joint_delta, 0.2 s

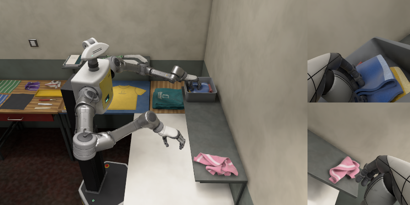R joints 57 88 -63 132 42 -59 75, 615 -336 496, 18 0 -98, 98 1 18, 59, tips 12 13 134, 24 88 136, 6 89 135, -11 89 131. L joints 27 55 -27 101 21 -58 51, 732 427 380, 32 5 -95, -94 -15 -32, 18, tips 16 -33 134, 25 -69 135, 6 -68 135, -11 -67 131. Torso joints 942. Base. Camera 649 -1256 1485, -13 79 -61, 99 16 0

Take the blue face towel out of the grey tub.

R500499500499500500500501t499500500i500500500m500500500r500500500 L492494504496481515505482t502481494i498512496m500506498r500504500 B500500500
